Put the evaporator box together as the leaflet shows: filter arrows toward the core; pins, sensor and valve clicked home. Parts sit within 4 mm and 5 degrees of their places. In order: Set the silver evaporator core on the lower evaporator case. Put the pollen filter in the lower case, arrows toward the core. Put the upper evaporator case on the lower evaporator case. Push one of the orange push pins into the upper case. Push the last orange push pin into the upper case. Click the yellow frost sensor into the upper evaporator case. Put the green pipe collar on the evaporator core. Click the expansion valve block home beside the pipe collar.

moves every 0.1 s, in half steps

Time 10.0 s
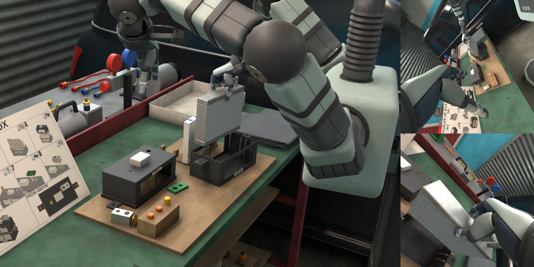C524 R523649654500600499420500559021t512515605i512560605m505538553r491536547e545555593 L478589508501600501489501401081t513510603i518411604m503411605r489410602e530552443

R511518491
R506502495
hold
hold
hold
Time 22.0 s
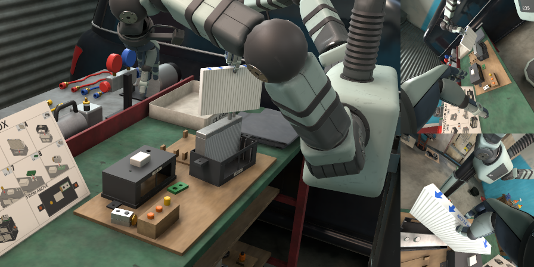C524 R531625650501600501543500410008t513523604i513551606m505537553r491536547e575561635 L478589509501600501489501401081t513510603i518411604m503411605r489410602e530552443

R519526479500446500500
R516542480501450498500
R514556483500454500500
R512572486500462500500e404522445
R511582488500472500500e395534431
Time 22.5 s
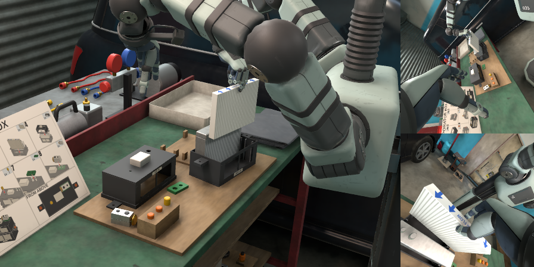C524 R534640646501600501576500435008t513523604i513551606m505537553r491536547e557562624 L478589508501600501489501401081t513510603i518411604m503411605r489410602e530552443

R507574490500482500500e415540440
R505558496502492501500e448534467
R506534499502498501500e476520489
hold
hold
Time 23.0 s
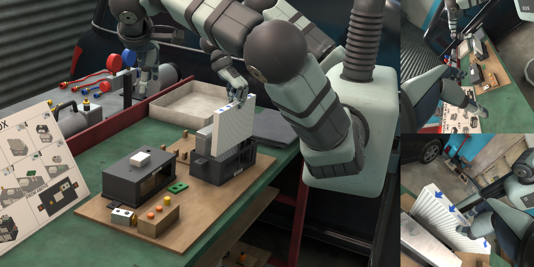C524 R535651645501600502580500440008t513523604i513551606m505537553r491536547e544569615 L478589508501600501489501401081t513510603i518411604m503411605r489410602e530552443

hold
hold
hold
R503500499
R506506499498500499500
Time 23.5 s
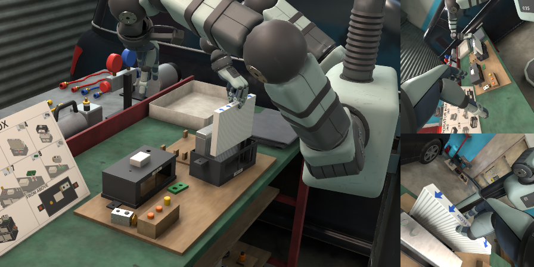C524 R535651645501600502580500440008t513523604i513551606m505537553r491536547e544569615 L478589508501600501489501401081t513510603i518411604m503411605r489410602e530552443

R506510499
R504510498498500499500
R503510499497500501500
R503510499
R504510498e501502506
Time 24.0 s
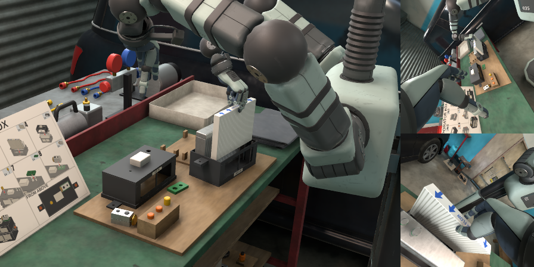C524 R535655646502600499580498440008t513523604i513551606m505537553r491536547e544571617 L478589508501600501489501401081t513510603i518411604m503411605r489410602e530552443

R504510498e501500503
R504508498
R504510498
R501508498
R501504498
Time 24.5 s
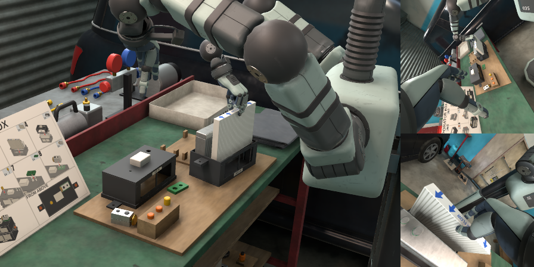C524 R535657645502600499580498440008t513523604i513551606m505537553r491536547e543572617 L478589508501600501489501401081t513510603i518411604m503411605r489410602e530552443

hold
hold
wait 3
R504498498
hold
hold
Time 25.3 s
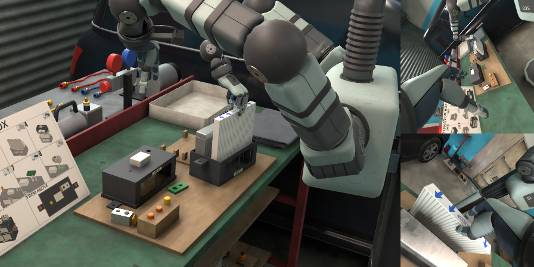C524 R535657645502600499580498440008t513523604i513551606m505537553r491536547e543572616 L478589508501600501489501401081t513510603i518411604m503411605r489410602e530552443

R503516499
R503536499
R503546499
R501548498
R501544498
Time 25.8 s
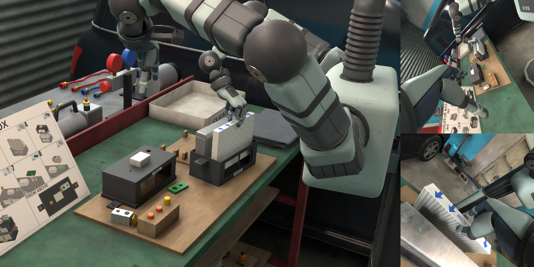C524 R535668645502600499580498440008t513523604i513551606m505537553r491536547e539578617 L478589508501600501489501401081t513510603i518411604m503411605r489410602e530552443

R503540499500500500500
R504530498
R504520498
R501510498
hold
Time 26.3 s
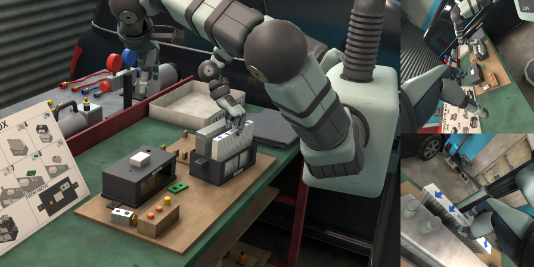C524 R535674645502600499580498440008t513523604i513551606m505537553r491536547e538584618 L478589508501600501489501401081t513510603i518411604m503411605r489410602e530552443

hold
Rt502514496i502486495
R503502499t501505499i501495499
Rt500499500i500501500
R503500499
R503486499t500499500i500501500
R503472499
R504466498t500497500i500502500
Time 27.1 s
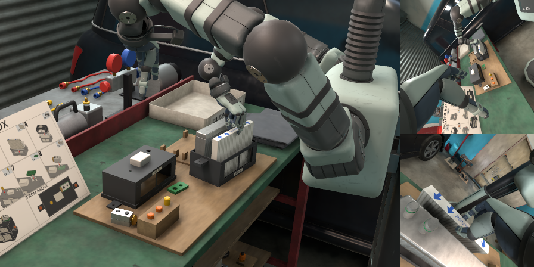C524 R535672645502600499580498440012t513521605i513553606m505537553r491536547e538582617 L478589508501600501489501401081t513510603i518411604m503411605r489410602e530552443

R504470498t500496500i500506499m500500502r500499502
R502480497t500497500m500498504r500499504
Rt500501500i500503500m500499506r500499504
Rm500500505r500499505
Rm500501505r500499505
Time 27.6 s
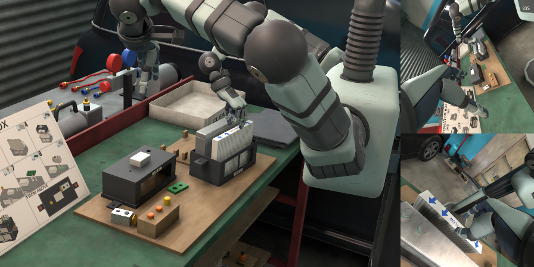C524 R535667645502600499580498440016t513519605i513559606m505536559r492534551e539579617 L478589508501600501489501401081t513510603i518411604m503411605r489410602e530552443

Rm500501503
Rm500500502
Rm500500501
hold
hold
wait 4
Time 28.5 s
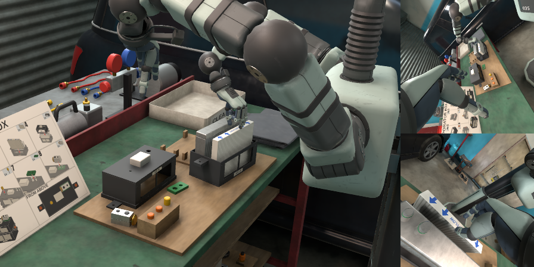C524 R535667645502600499580498440015t513520605i513559606m505537562r492534555e539579617 L478589508501600501489501401081t513510603i518411604m503411605r489410602e530552443

R493494496500514500500t500499500i500501500
R481488489500528500500t500496500i500504500
R470484484500542500500t500492500i500508500
R462482481502550501500t500490500i500510500
R457484481501556503500t500489500i500511500
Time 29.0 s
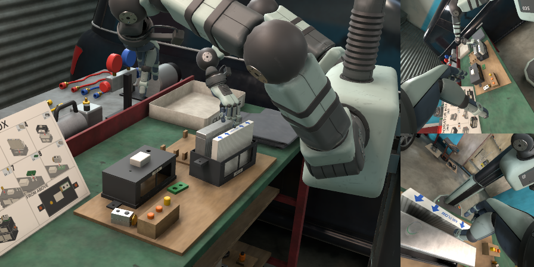C524 R530665643502600499563498423023t513515605i513564606m505537562r492534555e547576626 L478589508501600501489501401081t513510603i518411604m503411605r489410602e530552443

R455486477499558502500t500492500
R455490477499558502500t500495500
R457494478502558501500
R457496478502558501500
R455498477499556502500
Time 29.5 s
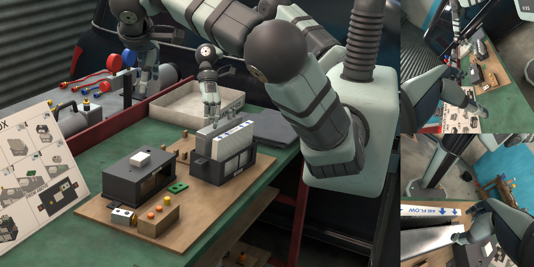C524 R516662637501600499509499400037t513505605i513573606m505537562r492534555e556574632 L478589508501600501489501401081t513510603i518411604m503411605r489410602e530552443

R455502477499556502500
R456504480502558501500
R456506480502558501500
R457508478502556501500
R457508478501556503500e503490495
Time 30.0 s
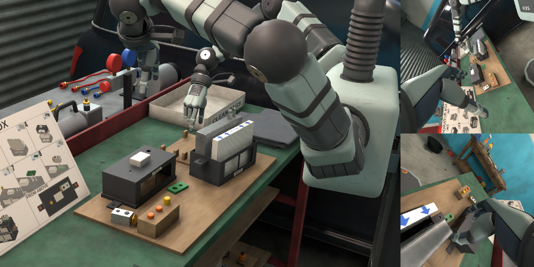C524 R504664631500600499457499410037t513505605i513573606m505537562r492534555e557570631 L478589508501600501489501401081t513510603i518411604m503411605r489410602e530552443

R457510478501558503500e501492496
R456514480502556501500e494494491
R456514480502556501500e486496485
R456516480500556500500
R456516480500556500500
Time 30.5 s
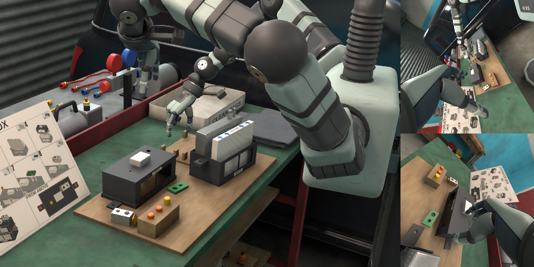C524 R491668626500600499417500444037t513505605i513573606m505537562r492534555e556568628 L478589508501600501489501401081t513510603i518411604m503411605r489410602e530552443

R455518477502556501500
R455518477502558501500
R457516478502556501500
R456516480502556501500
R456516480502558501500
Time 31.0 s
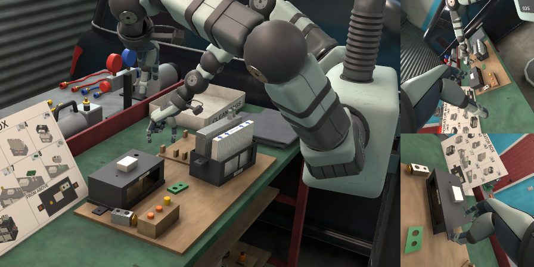C524 R480672620500600500401500489037t513505605i513573606m505537562r492534555e547569619 L478589508501600501489501401081t513510603i518411604m503411605r489410602e530552443

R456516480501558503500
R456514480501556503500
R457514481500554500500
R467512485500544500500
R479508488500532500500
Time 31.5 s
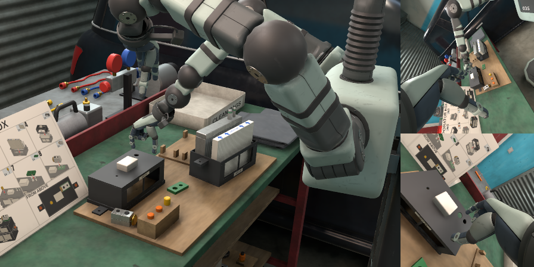C524 R467678615500600500409500542037t513505605i513573606m505537562r492534555e535574606 L478589508501600501489501401081t513510603i518411604m503411605r489410602e530552443

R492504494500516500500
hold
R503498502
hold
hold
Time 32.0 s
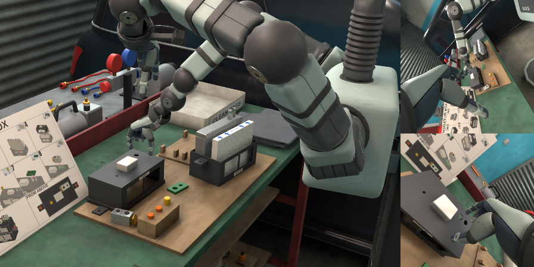C524 R465678614501600500412500548037t513505605i513573606m505537562r492534555e534576603 L478589508501600501489501401081t513510603i518411604m503411605r489410602e530552443

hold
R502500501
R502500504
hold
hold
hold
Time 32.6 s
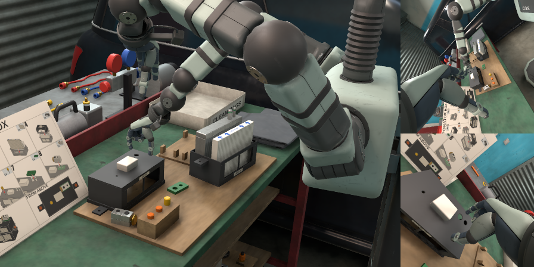C524 R465678614501600500412500548037t513505605i513573606m505537562r492534555e534576604 L478589508501600501489501401081t513510603i518411604m503411605r489410602e530552443

R487494487499502502500
R473490472
R465496462
R465504462499502502500
R476514472
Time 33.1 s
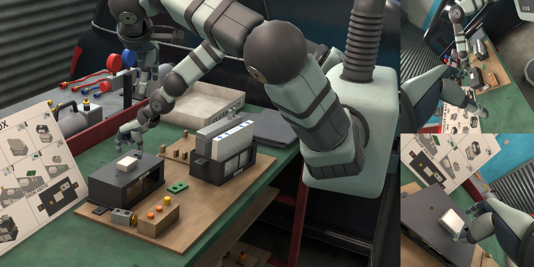C524 R457678606500600499413500549037t513505605i513573606m505537562r492534555e531579598 L478589508501600501489501401081t513510603i518411604m503411605r489410602e530552443

R489524488
R498532499
R502532501
R504520501
hold
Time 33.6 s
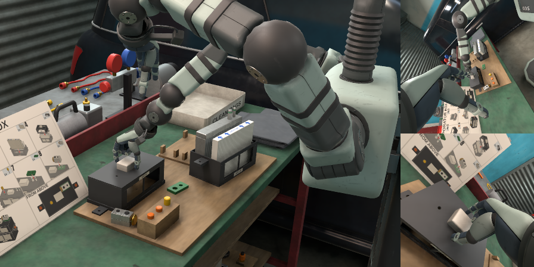C524 R457685605500600499413500550037t513505605i513573606m505537562r492534555e528586597 L478589508501600501489501401081t513510603i518411604m503411605r489410602e530552443

R502498501
hold
Rt500502500
Rt500505500i500497500
hold
Rt500504500i500497500
Rt500504500i500496500
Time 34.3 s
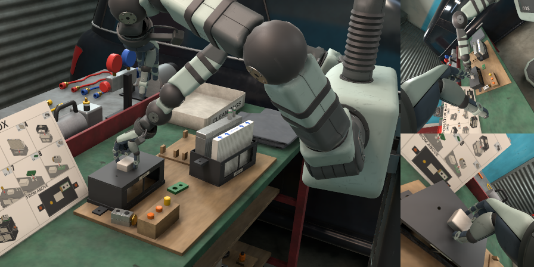C524 R456685605500600499413500550031t513510605i513571606m505537562r492534555e528586597 L478589508501600501489501401081t513510603i518411604m503411605r489410602e530552443

hold
Rt500503500i500496500
Rt500503500i500495500
Rt500504500i500495500
Rt500499500i500494500
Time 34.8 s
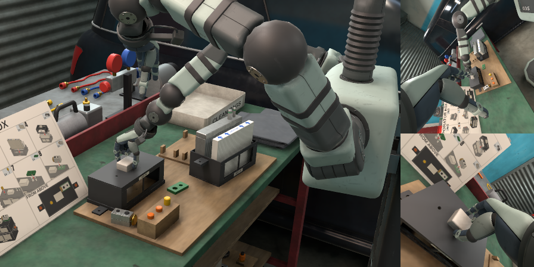C524 R457685605500600499413500550024t513513605i513564606m505537562r492534555e528586597 L478589508501600501489501401081t513510603i518411604m503411605r489410602e530552443

Ri500494500
Rt500501500i500498500
Rt500509499i500492498m500500499
Rt501517497i501486496m500500497r500500498
Rt501520495i502481494
Rt501519496m500500497r500500497
Rt502520496i503481495m500500497
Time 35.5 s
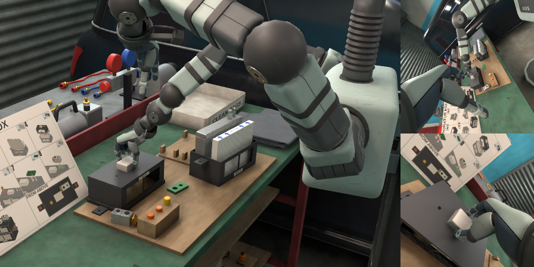C524 R456685605500600499413500550021t513515604i512560605m505537559r492534553e528586597 L478589508501600501489501401081t513510603i518411604m503411605r489410602e530552443

Rr500500498
Rm500500497r500500498
R503496502
R506478509t501520495i502481494m500500498r500500498
R508456517m500500498r500501498
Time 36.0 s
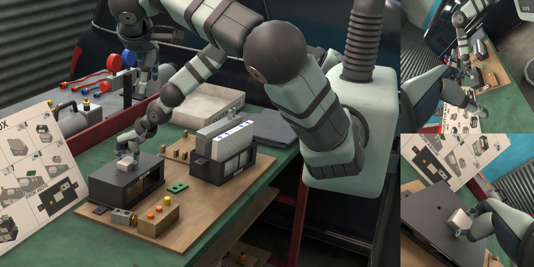C524 R457684606500600499413500550021t513515605i513560605m505537555r492534550e529585597 L478590508501600501489501401081t513510603i518411604m503411605r489410602e530552443

R511432529499502502500
R519418537
R524414540500502500500t501519496m500501499r500501498
R526420540500504500500
R531426543
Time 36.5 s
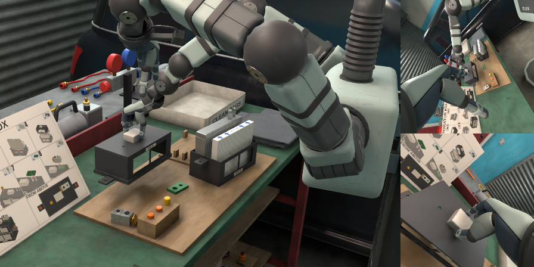C524 R461664615499600499414500551021t513515605i513560605m505538553r492535547e537569602 L478589508501600501489501401081t513510603i518411604m503411605r489410602e530552443

R536432544500502500500
R541438542500504500500
R547442544
R555446544499504497500e551464532
R560450543498504499500e554466531
